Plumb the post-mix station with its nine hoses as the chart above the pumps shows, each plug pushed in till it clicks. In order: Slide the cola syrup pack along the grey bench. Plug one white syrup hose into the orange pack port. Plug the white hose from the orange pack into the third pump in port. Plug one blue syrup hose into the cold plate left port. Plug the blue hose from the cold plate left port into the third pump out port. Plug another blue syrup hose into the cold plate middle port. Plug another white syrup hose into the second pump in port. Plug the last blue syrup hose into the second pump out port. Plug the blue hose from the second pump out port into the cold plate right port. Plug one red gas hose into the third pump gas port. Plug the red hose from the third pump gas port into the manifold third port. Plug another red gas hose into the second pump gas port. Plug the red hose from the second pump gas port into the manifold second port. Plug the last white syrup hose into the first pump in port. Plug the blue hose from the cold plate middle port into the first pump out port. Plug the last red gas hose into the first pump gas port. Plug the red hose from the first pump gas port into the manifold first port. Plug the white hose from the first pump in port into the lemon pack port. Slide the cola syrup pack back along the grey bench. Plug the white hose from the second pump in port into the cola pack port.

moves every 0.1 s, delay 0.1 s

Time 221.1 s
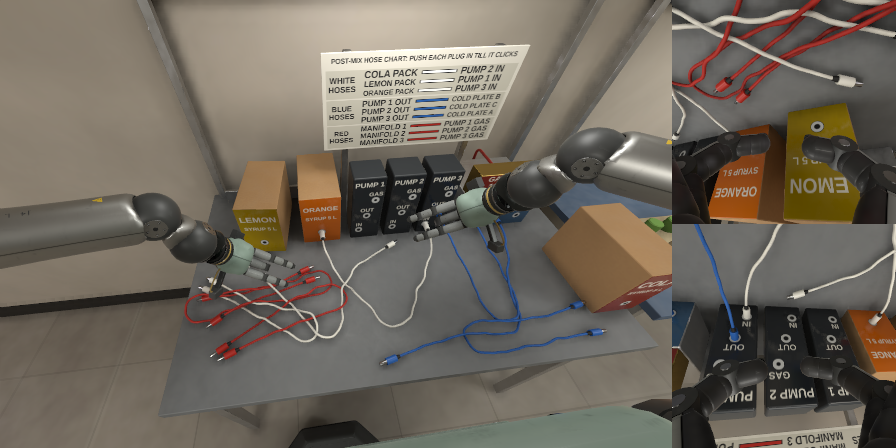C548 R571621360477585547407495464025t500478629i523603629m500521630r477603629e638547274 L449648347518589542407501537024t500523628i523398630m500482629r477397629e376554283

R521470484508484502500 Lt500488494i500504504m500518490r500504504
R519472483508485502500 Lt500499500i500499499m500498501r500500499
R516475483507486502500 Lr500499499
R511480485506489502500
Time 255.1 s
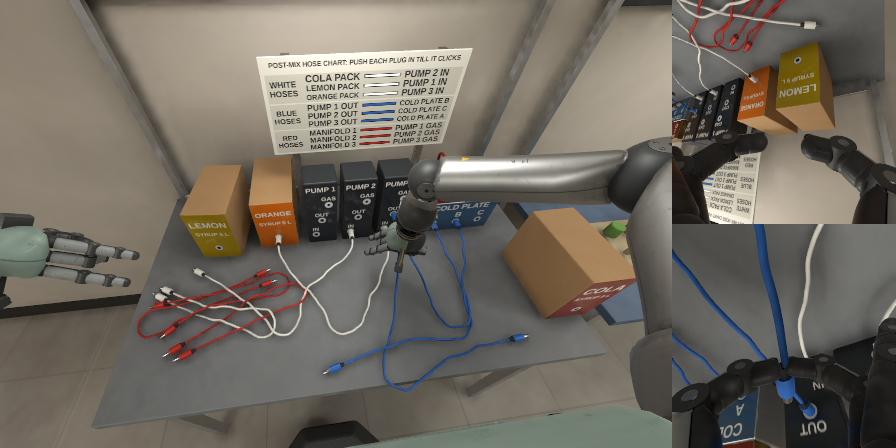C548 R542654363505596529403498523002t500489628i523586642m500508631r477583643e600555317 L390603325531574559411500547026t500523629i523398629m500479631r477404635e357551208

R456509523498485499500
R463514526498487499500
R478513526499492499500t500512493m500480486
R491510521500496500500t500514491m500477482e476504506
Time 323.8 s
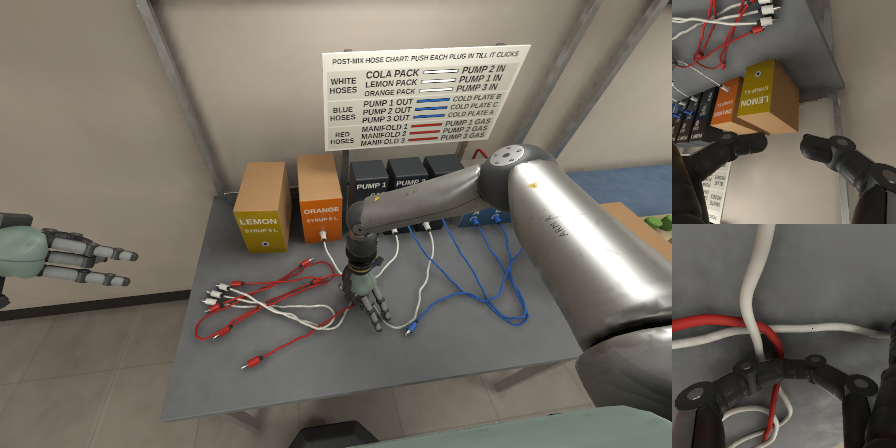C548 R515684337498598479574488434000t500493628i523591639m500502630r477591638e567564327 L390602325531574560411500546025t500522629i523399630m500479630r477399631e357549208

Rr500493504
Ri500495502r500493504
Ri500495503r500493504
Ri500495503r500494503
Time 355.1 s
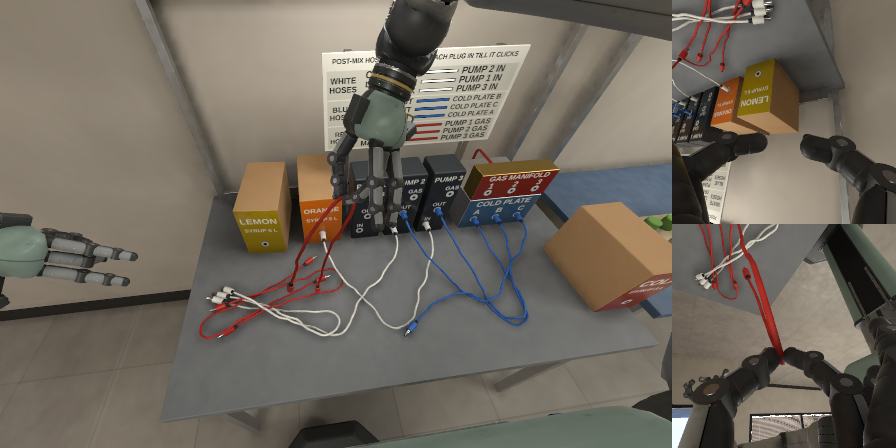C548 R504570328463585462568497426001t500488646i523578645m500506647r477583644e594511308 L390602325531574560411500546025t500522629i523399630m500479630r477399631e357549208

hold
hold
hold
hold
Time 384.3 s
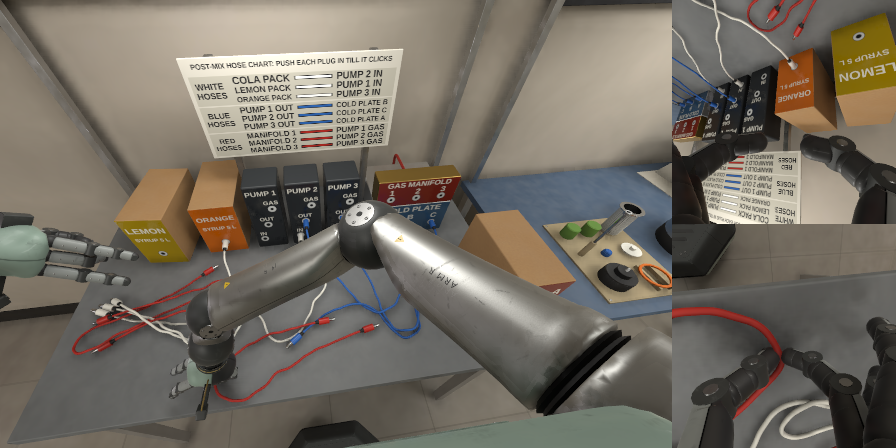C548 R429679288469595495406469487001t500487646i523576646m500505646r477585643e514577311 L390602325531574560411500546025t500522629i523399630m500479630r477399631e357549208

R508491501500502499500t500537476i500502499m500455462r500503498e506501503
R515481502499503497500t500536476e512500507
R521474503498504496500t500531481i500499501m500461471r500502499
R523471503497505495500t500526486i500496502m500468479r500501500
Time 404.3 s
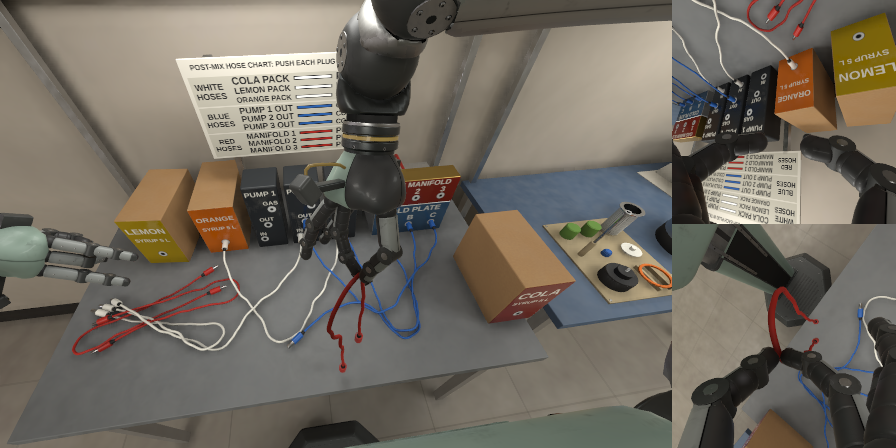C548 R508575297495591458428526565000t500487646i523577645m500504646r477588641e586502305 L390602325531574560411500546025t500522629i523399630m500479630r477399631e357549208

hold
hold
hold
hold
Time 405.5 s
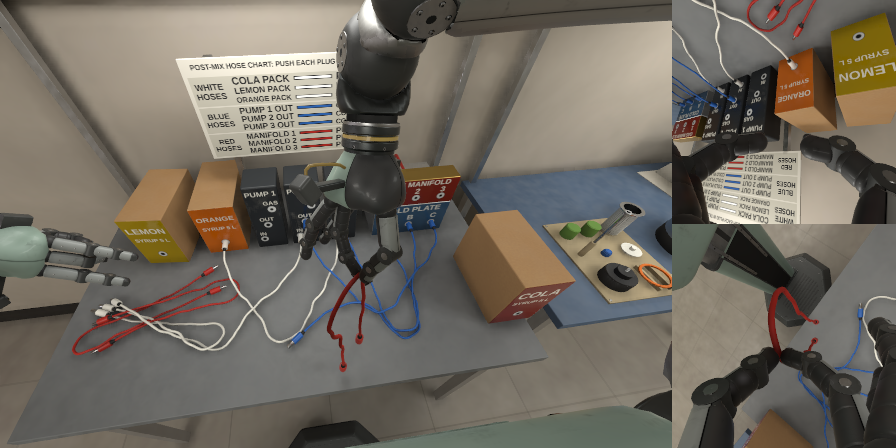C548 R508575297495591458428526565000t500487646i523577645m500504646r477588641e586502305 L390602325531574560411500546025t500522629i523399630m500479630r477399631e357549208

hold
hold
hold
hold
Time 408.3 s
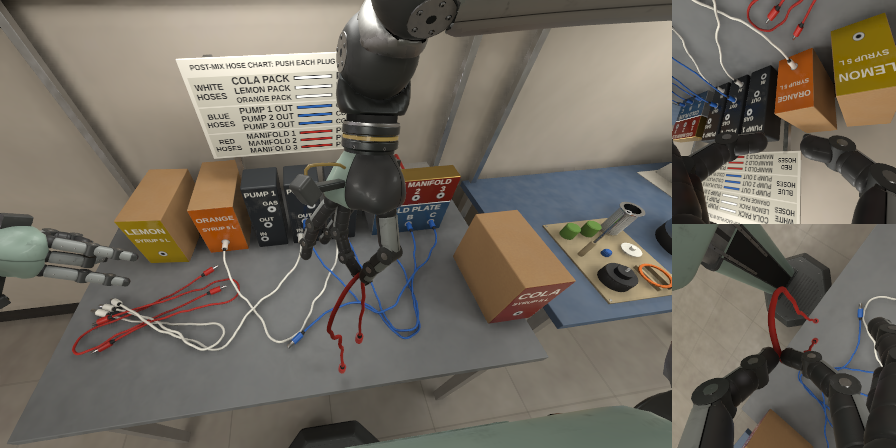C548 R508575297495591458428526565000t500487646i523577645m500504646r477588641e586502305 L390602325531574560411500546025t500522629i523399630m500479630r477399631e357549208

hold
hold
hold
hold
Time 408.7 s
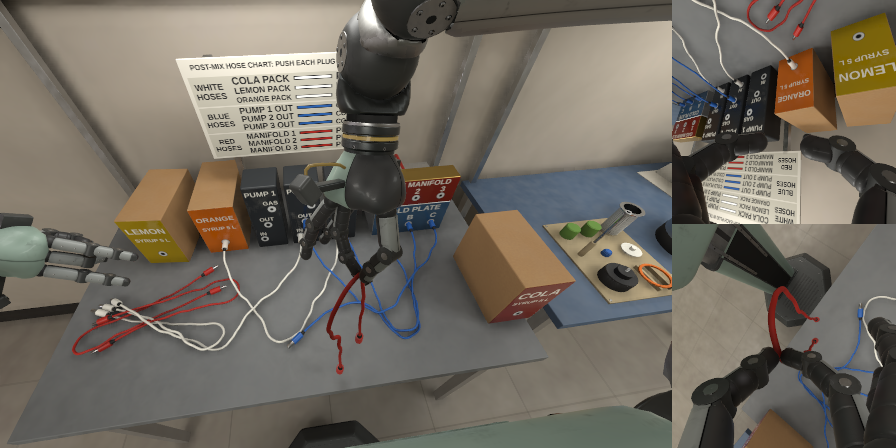C548 R508575297495591458428526565000t500487646i523577645m500504646r477588641e586502305 L390602325531574560411500546025t500522629i523399630m500479630r477399631e357549208

hold
hold
hold
hold
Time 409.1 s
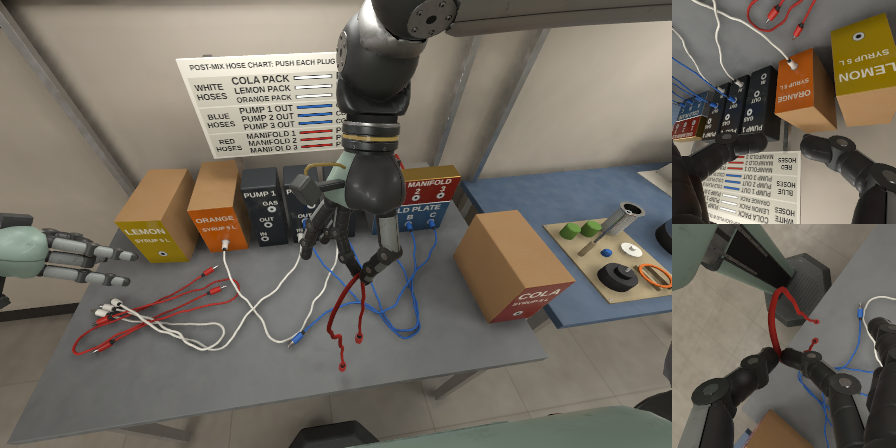C548 R508575297495591458428526565000t500487646i523577645m500504646r477588641e586502305 L390602325531574560411500546025t500522629i523399630m500479630r477399631e357549208

hold
hold
hold
hold
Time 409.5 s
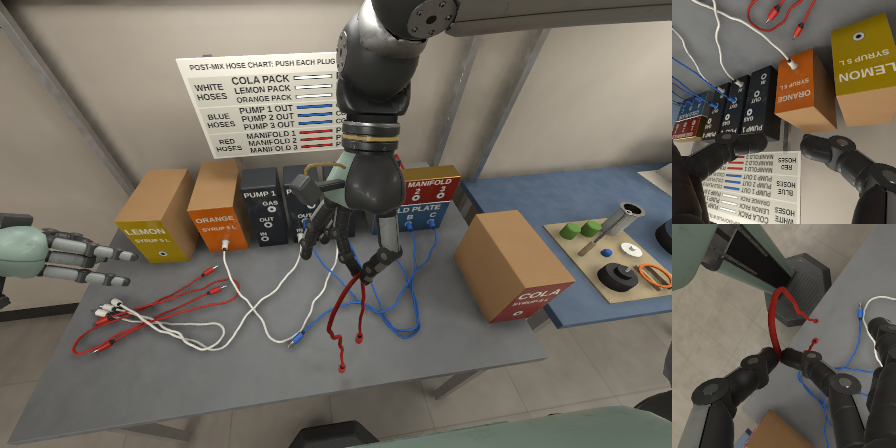C548 R508575297495591458428526565000t500487646i523577645m500504646r477588641e586502305 L390602325531574560411500546025t500522629i523399630m500479630r477399631e357549208

hold
hold
hold
hold
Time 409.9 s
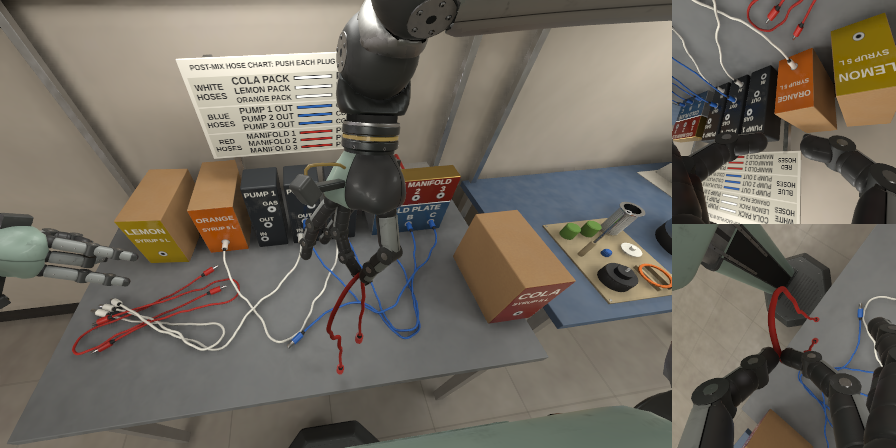C548 R508575297495591458428526565000t500487646i523577645m500504646r477588641e586502305 L390602325531574560411500546025t500522629i523399630m500479630r477399631e357549208

hold
hold
hold
hold
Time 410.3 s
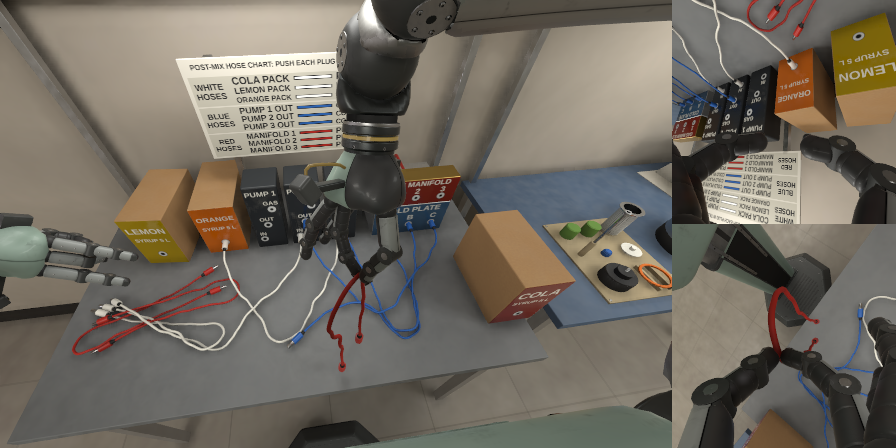C548 R508575297495591458428526565000t500487646i523577645m500504646r477588641e586502305 L390602325531574560411500546025t500522629i523399630m500479630r477399631e357549208

hold
hold
hold
hold
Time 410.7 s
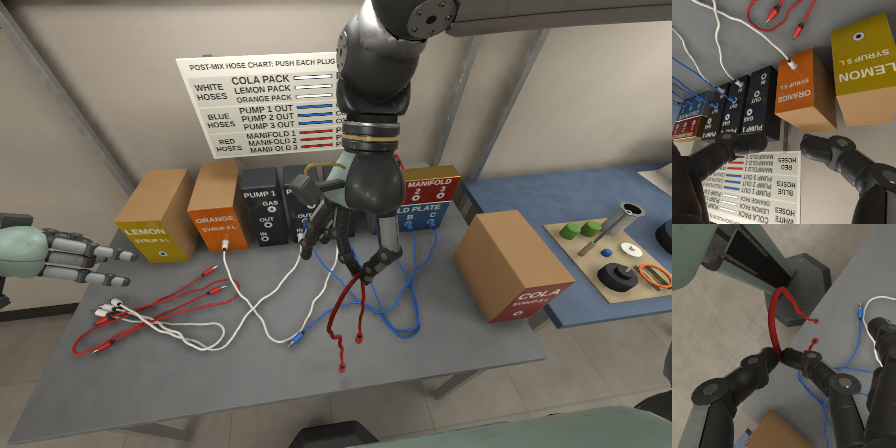C548 R508575297495591458428526565000t500487646i523577645m500504646r477588641e586502305 L390602325531574560411500546025t500522629i523399630m500479630r477399631e357549208

hold
hold
hold
R500510501
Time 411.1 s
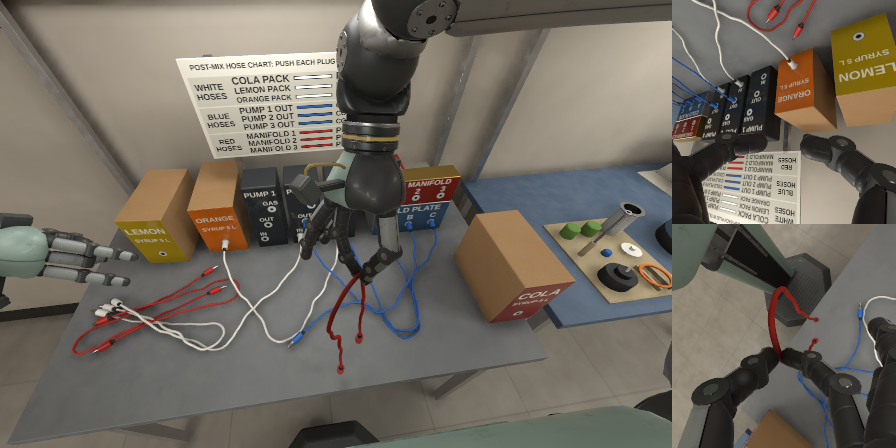C548 R508575297495591458428526565000t500487646i523577645m500504646r477588641e586502305 L390602325531574560411500546025t500522629i523399630m500479630r477399631e357549208

R498521503
R496526503
R493526503501499500500
R490526502502498500500
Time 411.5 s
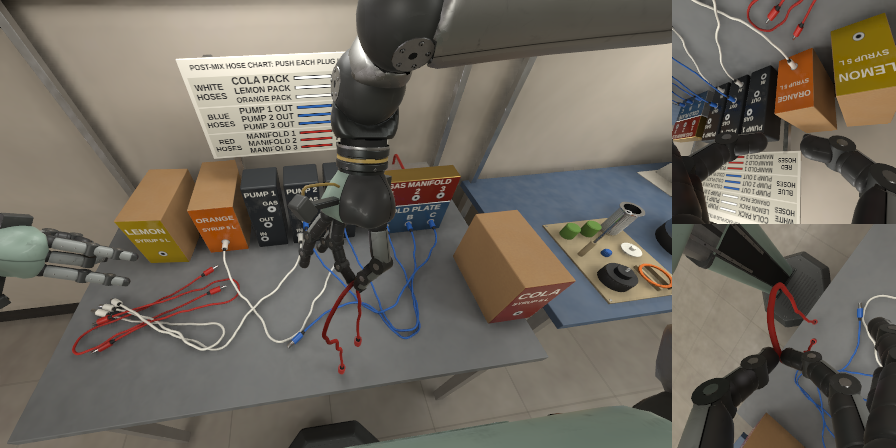C548 R506584298495591458428526564000t500487646i523577645m500504646r477588641e584505309 L390602325531574560411500546025t500522629i523399630m500479630r477399631e357549208

R488525501502498500500
R487524500502498501500e482509510
R486524499502497501500t500537476m500456463e481508509
R484523499503496502500m500456462e479508509
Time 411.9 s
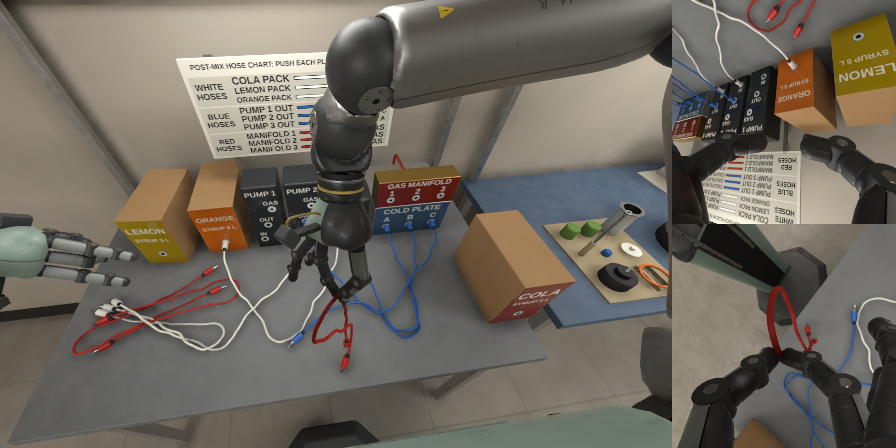C548 R500595299497592460426524562000t500487646i523577645m500504646r477588641e578510314 L390602325531574560411500546025t500522629i523399630m500479630r477399631e357549208

R483522498504496502500t500538474m500454460
R482521496504495502500
R481520495504494502500t500537476m500456463
R481520495504494503500t500534479i500499501m500460468
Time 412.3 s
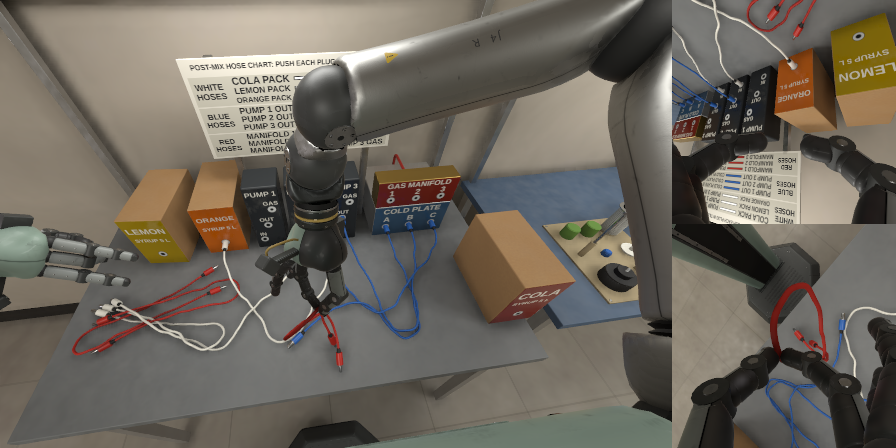C548 R492605299497593464421520558000t500487646i523577645m500504646r477588641e568514318 L390603325531574560411500546025t500522629i523399630m500479630r477399631e357549208

R481520495504494503500t500529484i500496502m500466477r500498501
R482520495505494503500t500523488m500473484
R482520496505493503500t500521490i500498501m500475486r500499500
R483521496504493503500t500525487i500501499m500470482r500503498e476506501
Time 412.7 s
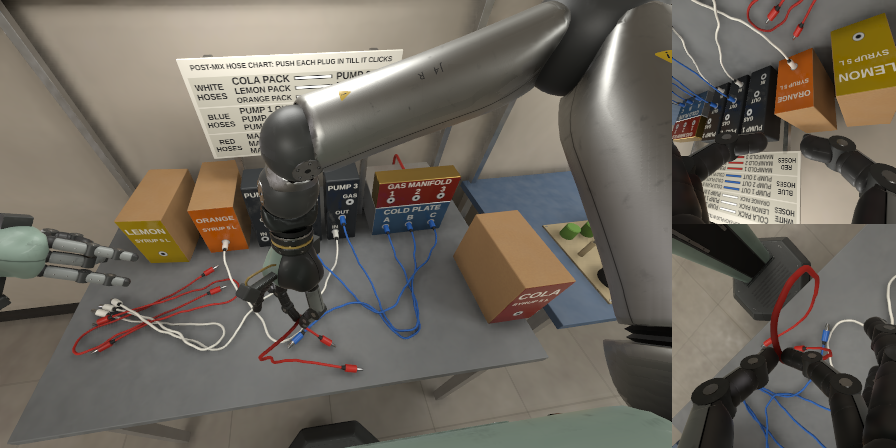C548 R483614297497595470415513551001t500486646i523574647m500505646r477584643e558518320 L390603325531574560411500546025t500522629i523399630m500479630r477399631e357549208

R482521495504493504500t500522490i500502499m500475486e477508501
R482520496505493504500t500524488i500502499m500472483e477509501
R483521496505492503500t500523488m500473484
R483521496505493503500i500502500m500472483r500504497
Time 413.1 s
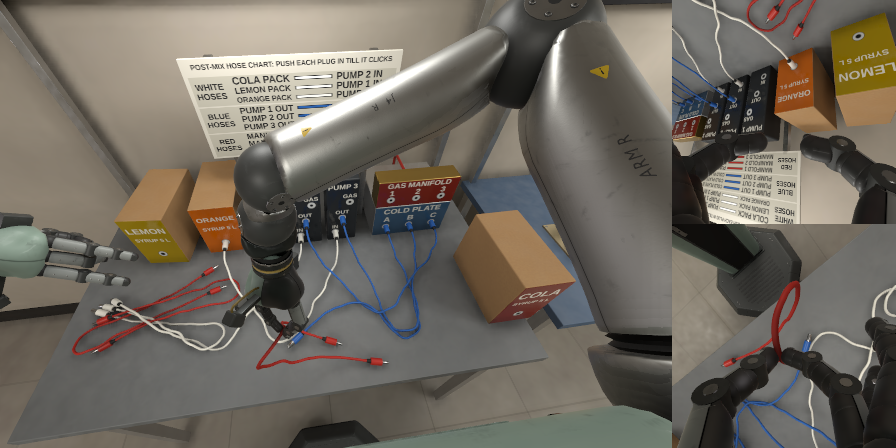C548 R475623296496597476410506542001t500486647i523576646m500505646r477584643e548521321 L390603325531574560411500546025t500522629i523399630m500479630r477399631e357549208

R482521496505493504500i500501500m500473484
R482521496505492504500t500522489m500475485
R482521496505492504500t500524488m500472483
R482521495504493504500
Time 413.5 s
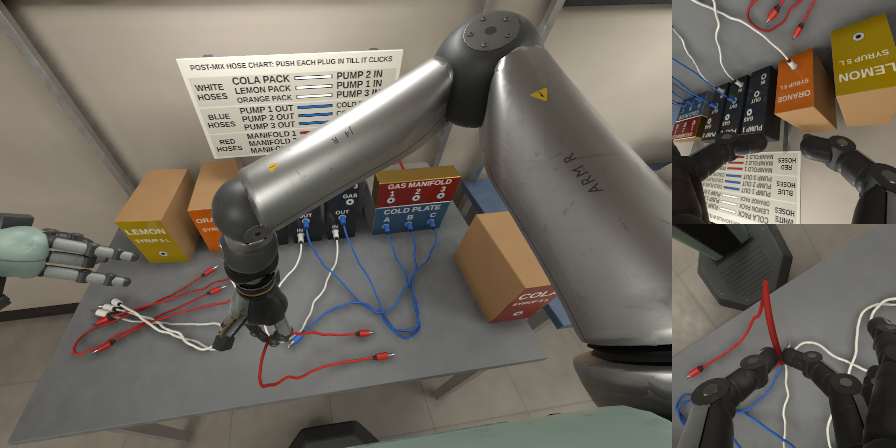C548 R466633295494598482405499532002t500486647i523577646m500505646r477583643e538526320 L390603325531574560411500546025t500522629i523399630m500479630r477399631e357549208

R483521496504493504500e479511496
R483522496504493504500t500522489m500475485
R483521497504493504500t500524488i500501499m500472483
R483521497504493504500t500523488m500473484
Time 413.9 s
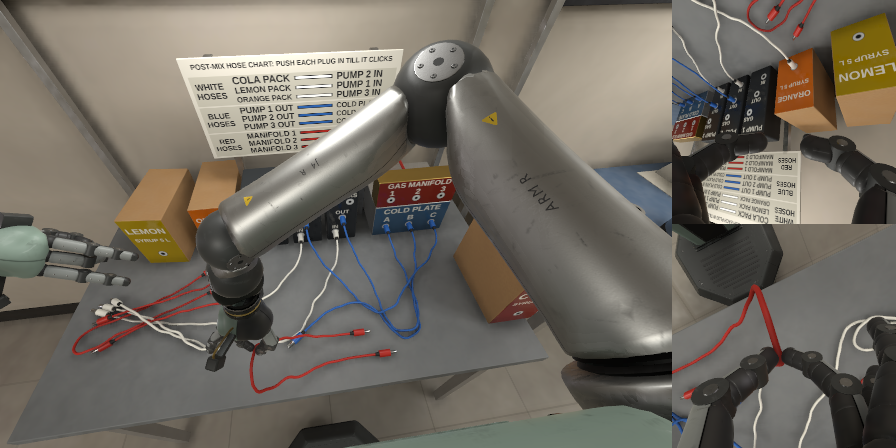C548 R458643294490599487403493521002t500486647i523577646m500505646r477583644e528531319 L390602325531574560411500546025t500522629i523399630m500479630r477399631e357549208

R483522497504493505500t500522489m500474485
R484521497504494505500t500524488m500472483
R483522497503494505500t500527486m500468479
R483522497503494505500t500530483m500463474e493530501
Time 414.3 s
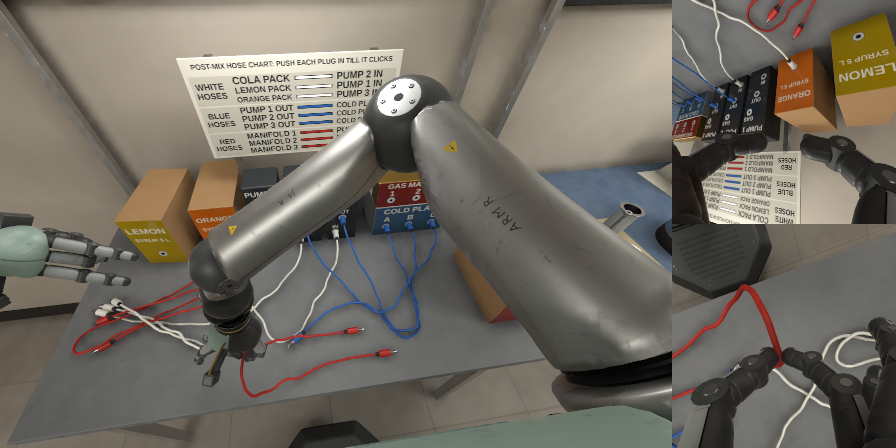C548 R450652293485598491402486511002t500486647i523578645m500505646r477583644e521538317 L390602325531574560411500546025t500522629i523399630m500479630r477399631e357549208

R483522497503494505500t500525487i500498501m500470481e496539502
R484522497503494505500i500499501e497541501
R484521498503494505500t500522489m500475485e499540499
R484523497503494505500e499540497
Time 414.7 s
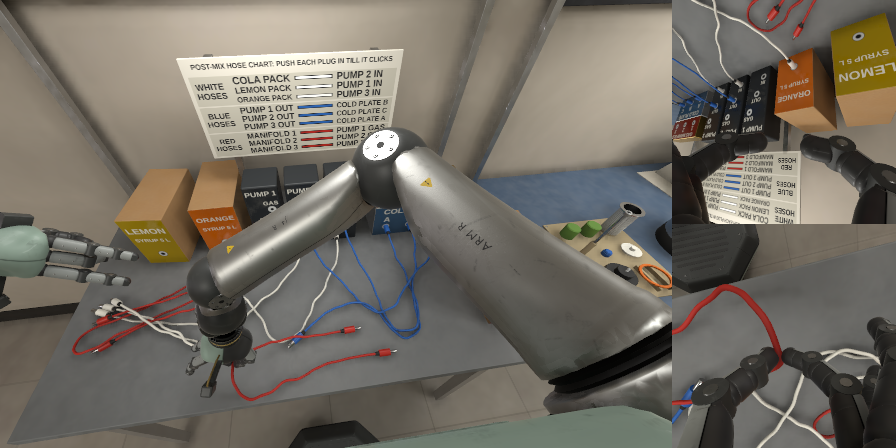C548 R442662292479598493402479502002t500486646i523577645m500505646r477583644e519552318 L390602325531574559411500546025t500522629i523399630m500479630r477399631e357549208

R485523498503494505500e500541495
R486523498503494505500e500539493
R487524498503495505500e498532492
R489522498503495504500i500501499e496522492
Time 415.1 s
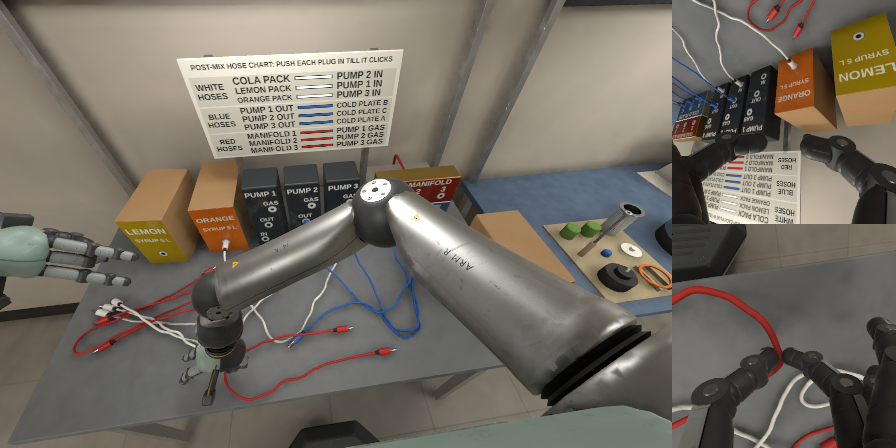C548 R435673292473596495404473492002t500486646i523577646m500506646r477583644e519570316 L390603325531574560411500546025t500522629i523399630m500479630r477399631e357549208

R491518499502496503500t500524488m500472483e495518492
R495510499501497502500t500522489m500474485e498512495
hold
Rt500523488m500472483
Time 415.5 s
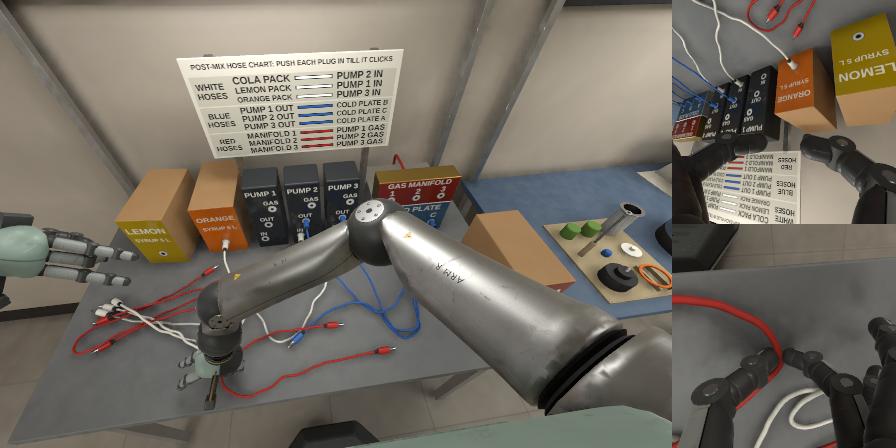C548 R432679292470595496406470486002t500487646i523578645m500506646r477583644e518577313 L390602325531574560411500546025t500522629i523399630m500479630r477399631e357549208

Rt500527486m500467479
Rt500528485m500466477r500505497
Rt500514492i500507497m500481488r500511493
R501500499t500488499i500517491m500513500r500515489
Rt500469499i500519489m500537501r500512491
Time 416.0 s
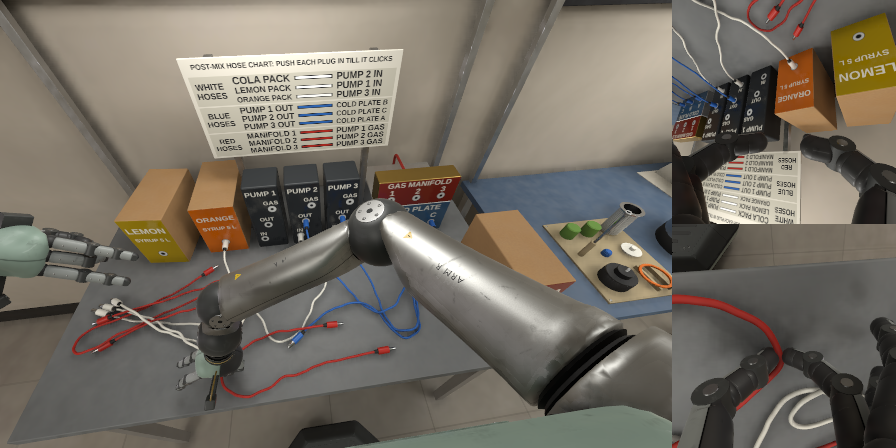C548 R432679292470595496406469486002t500486646i523581643m500506646r477588640e518578313 L390602325531574560411500546025t500522629i523399630m500479630r477399631e357549208

Rt500464499i500515490m500542501
Rt500463498i500510492m500532500r500506495
Rt500466497i500507494m500514499r500504497
Rt500469497m500503499r500505496
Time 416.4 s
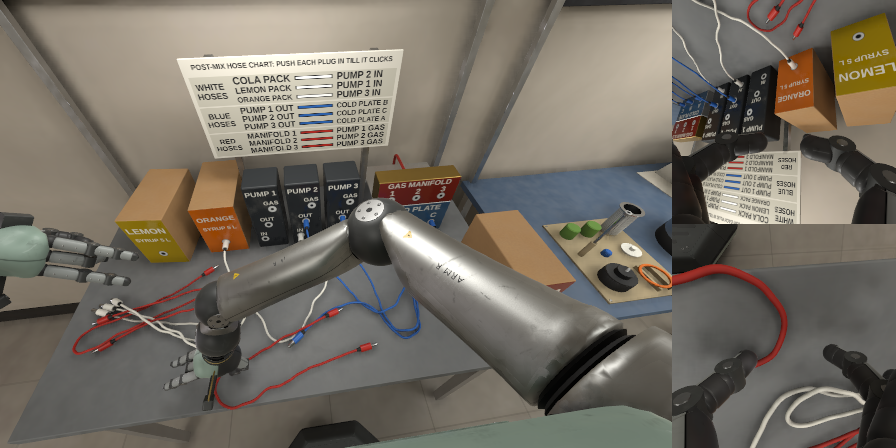C548 R431678292470595496406469486063t500464644i523600632m500545647r477594636e518577313 L390602325531574560411500546025t500522629i523399630m500479630r477399631e357549208

Rt500472497i500502498
Rt500476498r500504497
Rt500479499r500504497
Rt500482500r500504497
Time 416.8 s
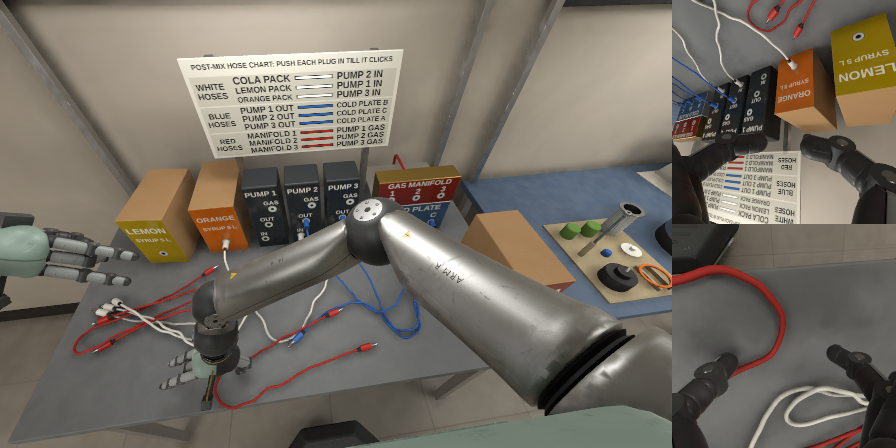C548 R431678292470595496406470486078t500450642i523602629m500545646r477598633e517577313 L390602325531574560411500546025t500522629i523399630m500479630r477399631e357549208

R505506501r500504496
Rt500486500r500503497
R506506501t500487501
Rt500488501
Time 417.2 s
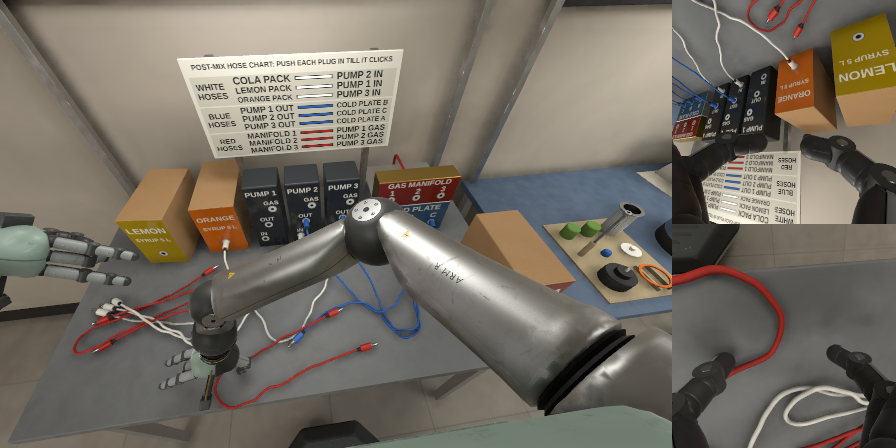C548 R431678292471596496405471486080t500448643i523602629m500545646r477602630e517577313 L390602325531574560411500546025t500522629i523399630m500479630r477399631e357549209

R505506501t500489501
Rt500490501
R504505501t500490500
R505498499t500491500
R505489497t500492500
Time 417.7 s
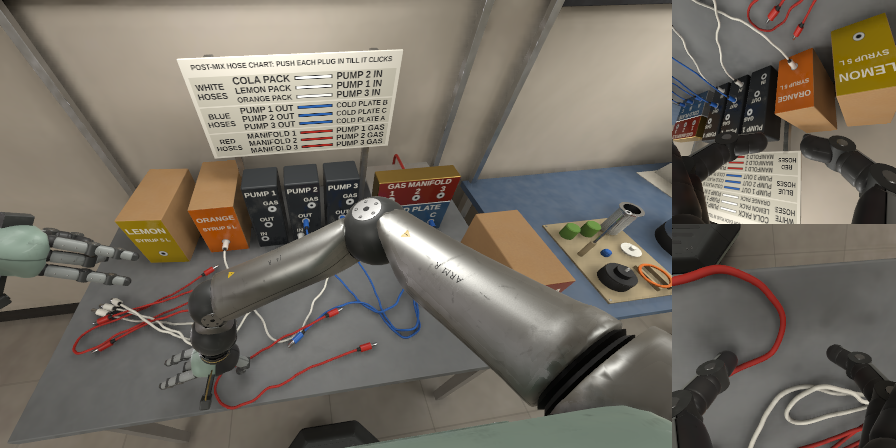C548 R431677292471596496405471486079t500449645i523602629m500545646r477603629e516576313 L390602325531574560411500546025t500522629i523399630m500479630r477399631e357549209

R503476495t500498500
R502468494t500508500
R502472494t500510500
R501479495t500509500
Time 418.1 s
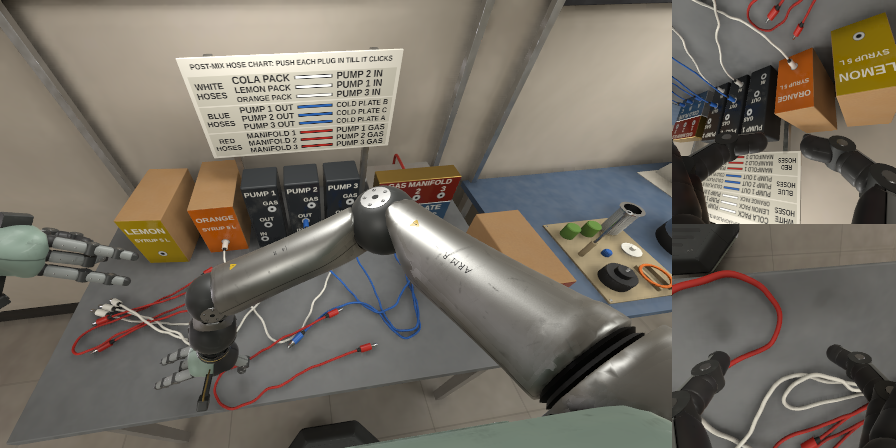C548 R432669290470595496406470486085t500443645i523602629m500545646r477603629e519572315 L390602325531574559411500546025t500522629i523399630m500479630r477399631e357549208

R500488497t500506500
Re498495500
hold
hold
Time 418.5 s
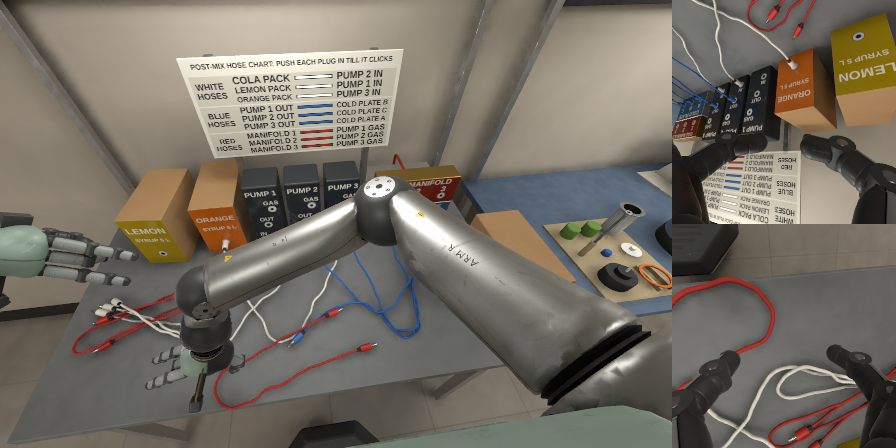C548 R432663289470595496406469486076t500452645i523602629m500545646r477603629e519569316 L390602325531574560411500546025t500522629i523399630m500479630r477399631e357549208

hold
Rt500496501m500504501
Rt500487502m500514502
Rt500481502m500523502
Rt500478499m500524499
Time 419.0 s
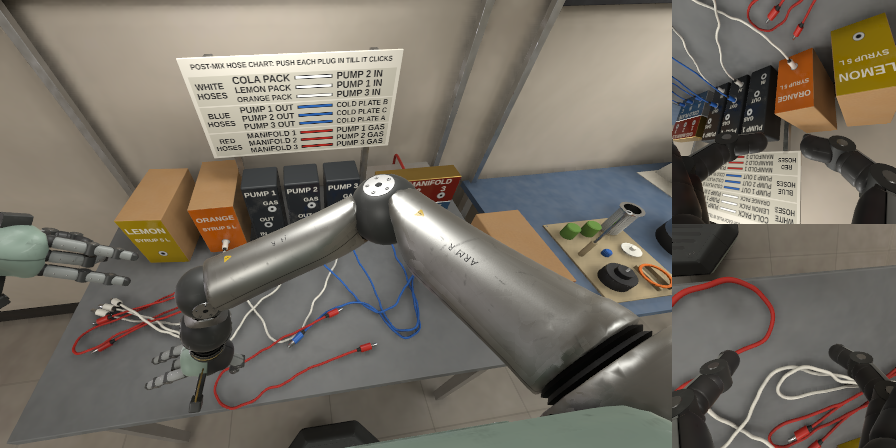C548 R432663289470595496406469486084t500449646i523602629m500550647r477603629e519569316 L390602325531574560411500546025t500522629i523399630m500479630r477399631e357549208

Rt500484499
Rt500489498
hold
hold
